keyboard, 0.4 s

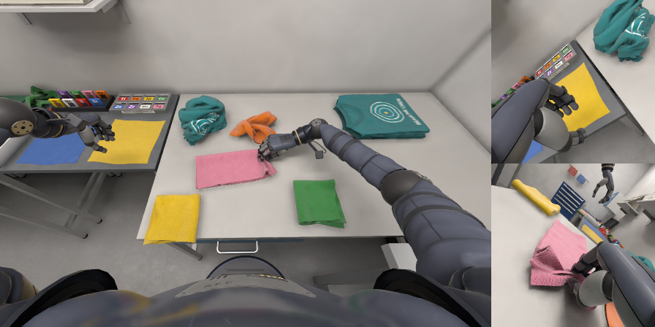R 83 590 418, -43 90 -7, -89 -44 -14, 0, tips 12 48 119, 17 62 126, 2 62 126, -12 55 121, -28 57 109. L -431 425 363, 0 100 0, 0 0 -100, 31, tips 15 -24 124, 21 -70 125, 4 -70 125, -12 -71 121, -28 -73 109. Base. Head 0 56. Camera 1428, 0 83 56, 100 0 0

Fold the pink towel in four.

R> a4 r10 index 0 -2 -1 middle 0 -1 0 ring 0 -3 0 little 0 -1 0 L> x1
